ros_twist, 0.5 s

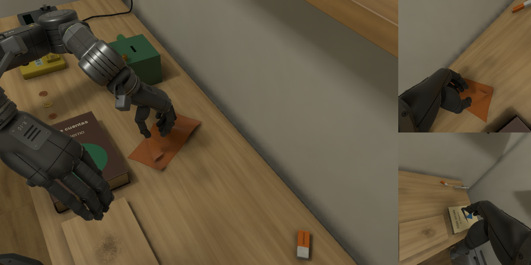R 515 30 269, 0 0 -100, 100 0 0, 96, tips 15 -12 123, 21 106 124, 4 106 125, -13 107 122, -28 104 102. L 502 364 69, -8 -5 -100, -80 -59 9, 20, tips 15 -31 124, 21 -67 125, 4 -67 125, -12 -65 122, -28 -67 110. Camera 796 -258 726, -20 69 -70, 96 28 0

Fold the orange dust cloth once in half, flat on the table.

right_twist: {linear: {x: 0.000, y: 0.000, z: 0.000}, angular: {x: 0.00, y: 0.00, z: 0.00}}
right_gripper: {position: 0.096}
right_thumb: {thumb_x: 0.000, thumb_y: 0.000, thumb_z: 0.000}
right_index: {index_x: 0.000, index_y: 0.000, index_z: 0.000}
right_middle: {middle_x: 0.000, middle_y: 0.000, middle_z: 0.000}
right_ring: {ring_x: 0.000, ring_y: 0.000, ring_z: 0.000}
right_little: {little_x: 0.000, little_y: 0.000, little_z: 0.000}
left_twist: {linear: {x: 0.055, y: 0.045, z: -0.076}, angular: {x: 0.11, y: -0.14, z: 0.00}}
left_gripper: {position: 0.009}
left_thumb: {thumb_x: 0.000, thumb_y: -0.004, thumb_z: -0.001}
left_index: {index_x: 0.000, index_y: 0.006, index_z: 0.000}
left_middle: {middle_x: 0.000, middle_y: 0.007, middle_z: -0.001}
left_ring: {ring_x: 0.000, ring_y: 0.003, ring_z: 0.000}
left_little: {little_x: 0.000, little_y: 0.000, little_z: 0.000}
